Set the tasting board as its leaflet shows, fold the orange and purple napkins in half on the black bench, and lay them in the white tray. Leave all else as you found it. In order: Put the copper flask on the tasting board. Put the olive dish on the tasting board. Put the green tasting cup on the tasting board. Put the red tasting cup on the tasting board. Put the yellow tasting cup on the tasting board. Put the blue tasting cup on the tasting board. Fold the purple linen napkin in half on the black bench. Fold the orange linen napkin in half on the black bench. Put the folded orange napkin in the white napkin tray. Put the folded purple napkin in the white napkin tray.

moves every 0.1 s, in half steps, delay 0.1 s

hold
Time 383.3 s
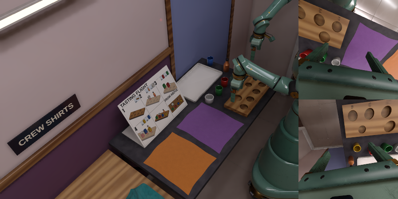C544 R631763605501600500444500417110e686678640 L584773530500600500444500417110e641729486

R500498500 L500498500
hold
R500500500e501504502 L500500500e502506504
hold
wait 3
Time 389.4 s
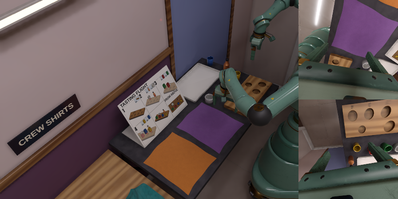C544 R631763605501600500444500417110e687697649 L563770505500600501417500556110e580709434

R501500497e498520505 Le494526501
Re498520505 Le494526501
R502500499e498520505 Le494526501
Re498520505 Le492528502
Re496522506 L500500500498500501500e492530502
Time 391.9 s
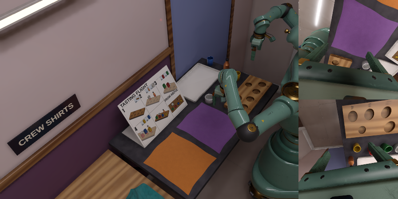C544 R630763605501600500444500417110e682720654 L563771505500600500417500556110e572738436

hold
hold
hold
R486508513500502500495
R471516527500502500486
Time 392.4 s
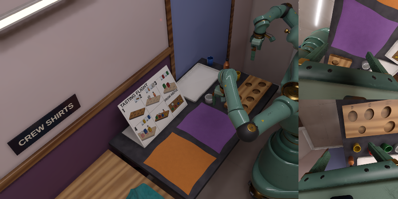C544 R630763605501600500444500417110e682720654 L563771505500600500417500556110e572738436

R452526543500504500500
R438534556501506502490
R430538562501508502500
R430538564501508502490
R430538564501508502500
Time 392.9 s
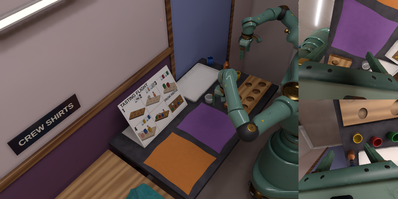C544 R615772618501600499440500420076e679723654 L563771505500600500417500556110e572738436

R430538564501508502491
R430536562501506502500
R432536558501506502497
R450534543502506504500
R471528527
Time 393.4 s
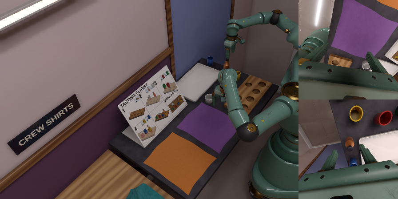C544 R599781633501600499435500424064e669728651 L563771505500600500417500556110e572738436

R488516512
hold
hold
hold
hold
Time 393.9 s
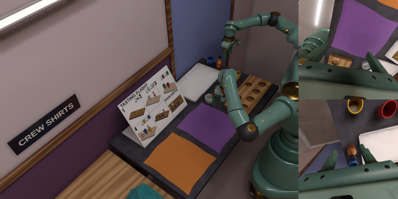C544 R595785637500600500434500425064e666730650 L563771505500600500417500556110e572738436

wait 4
R482498513500506500500
R462500527500512500500
R454514533500514500500
R457530531500512500500
R474548519500508500500
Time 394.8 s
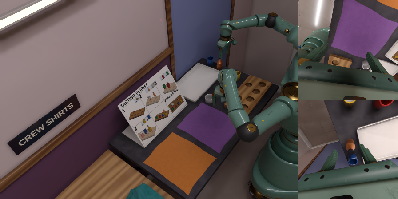C544 R588786641500600500429500430064e661731646 L563771505500600500417500556110e572738436

R490562507e488542497
R498568501e499546503
R501566502e501542502
R502556499
R502548499
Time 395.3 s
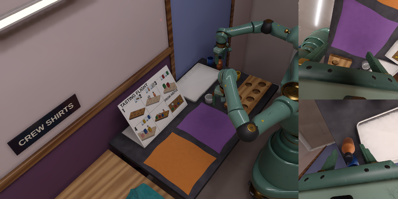C544 R584800644500600499427500432064e657740645 L563771505500600500417500556110e572738436

R500528500
hold
hold
R502498499500500500469
hold
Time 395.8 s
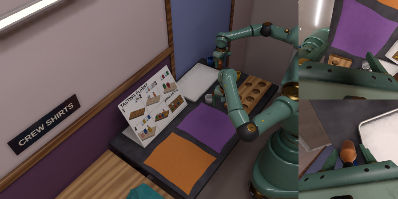C544 R584808644500600500427500432064e656744644 L563771505500600500417500556110e572738436

hold
hold
R502496499
R502476499500500500493
R502452499500500500504
R505424491
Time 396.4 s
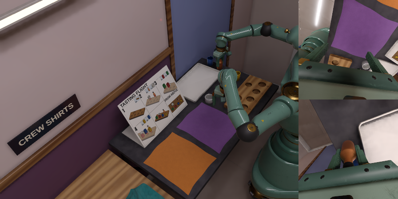C544 R584807644500600500427500432039e657743645 L563771505500600500417500556110e572738436

R514410478
R531430452500498500500
R547462427500496500500
R558486411500494500500
R560494408
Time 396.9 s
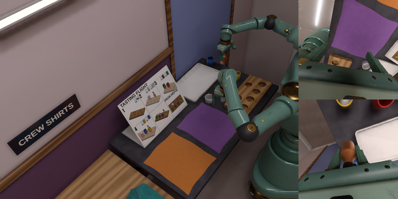C544 R590790635499600500428500431039e662733648 L563771505500600500417500556110e572738436

R560498408499496498500e516508510
R559498408499494498500
R559500408
R560500406497496499500
R560500406497494499500
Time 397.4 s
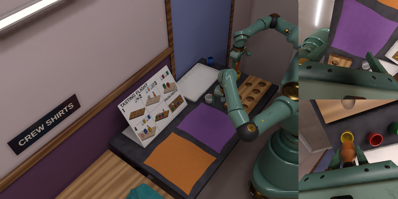C544 R606789610499600501431500428039e667734650 L563771505500600500417500556110e572738436

R559502408
R551518421499496498500
R539534437
R522542463e483538492
R512542483
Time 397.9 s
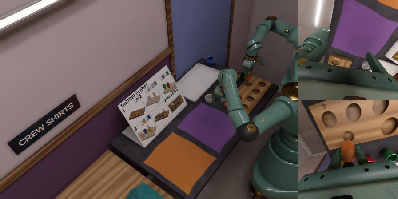C544 R619793589500600501433500425039e662737648 L563771505500600500417500556110e572738436

R505526496
hold
hold
hold
R501506497
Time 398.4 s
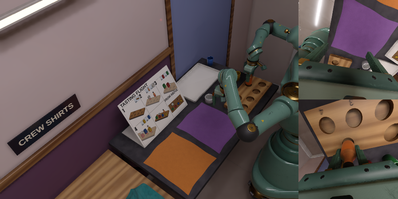C544 R621799587500600500433500425039e661742648 L563771505500600500417500556110e572738436

R503514496
R503516496
R502516499
R500518500
R500518500
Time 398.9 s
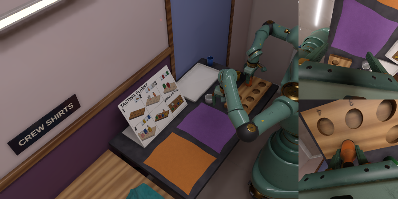C544 R621802587500600500433500425039e660744647 L563771505500600500417500556110e572738436

R502516499
R502516499
hold
hold
hold
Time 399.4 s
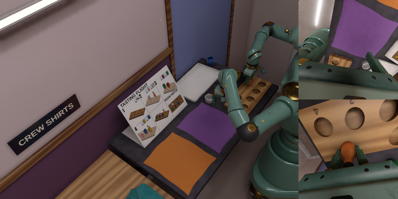C544 R621805587500600500433500425039e661746647 L563771504500600500417500556110e572738436

R500510500500498500519
hold
R500508500500500500500
R502500499
R502486499
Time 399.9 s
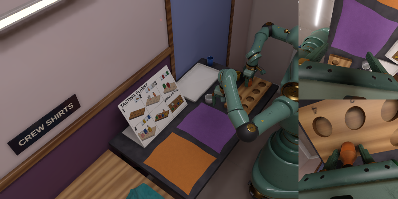C544 R621807587500600500434500425058e660747647 L563771505500600500417500556110e572738436

R502462499
R490442507
R474426519500500500503
R451438536500500500507
R427466552
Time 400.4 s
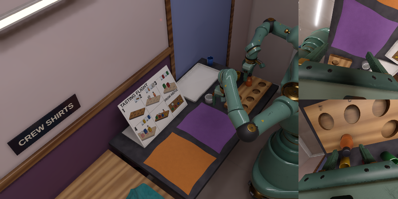C544 R618796588500600500434500425061e661739647 L563771505500600500417500556110e572738436

R412492557500498500504 L500500500
R405502551e470500479
R401506538501498502505e456506468
R397512526
R394514514501498502504
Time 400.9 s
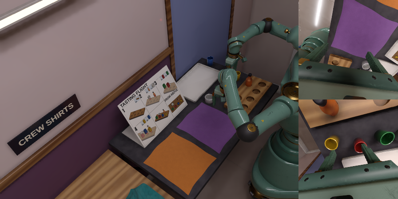C544 R592792602500600499435500424074e655736643 L563771505500600500417500556110e572738436

R392516506
R407520499
R436524499
R464520499
hold
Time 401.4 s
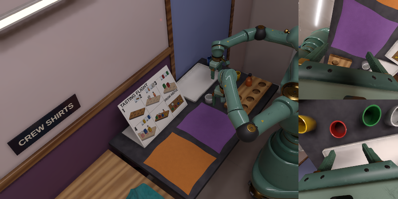C544 R570797603501600499435500424078e639738627 L562771504500600500417500556110e572738436

R497502499501500502503
hold
hold
R502500499
hold
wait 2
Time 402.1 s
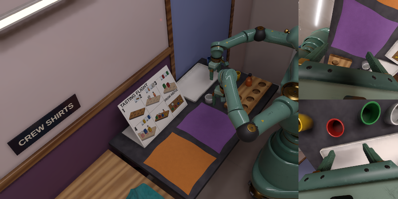C544 R569798603500600500435499424081e638739625 L563771505500600500417500556110e572738436

B500502499
B498508497
B497516495
B495524493
B494531490
B493537487
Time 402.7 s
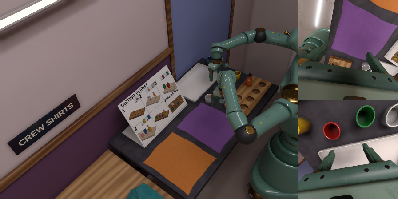C544 R567798599500600499434499425081e637739620 L560771501500600500418500557110e568738432

B492542486
B491546485
B491548484
B491549484
B491547484
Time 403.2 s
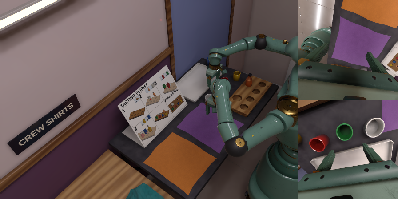C544 R562798584500600500430499428081e633739601 L550771486500600500421500561110e554738417

B492545485
B493540487
B493535488
B494528491
B496521493
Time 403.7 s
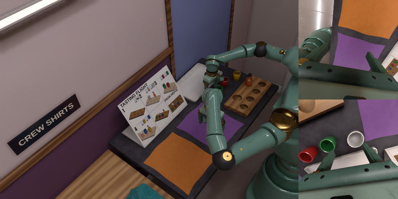C544 R556798569500600500427500432081e628739583 L538771472500600500424500565110e540738404

B498512496
hold
hold
hold
hold
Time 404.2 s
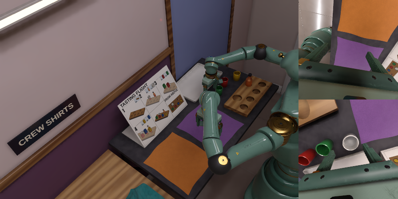C544 R555798566500600500426499433081e626739578 L536771469500600500425500566110e536738400

hold
hold
hold
R498512497
R496526493
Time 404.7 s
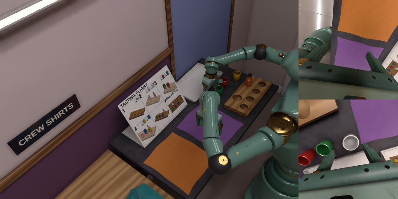C544 R555798566500600500426499433081e626739578 L536771469500600500425500566110e536738400

R495544492
R495552492
R496548493502500499500
R500532496
R502516499
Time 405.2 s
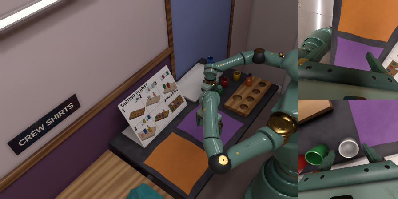C544 R553808564500600500426500433081e624745576 L536771469500600500425500566110e536738400

hold
hold
R502498499500500500468
hold
hold
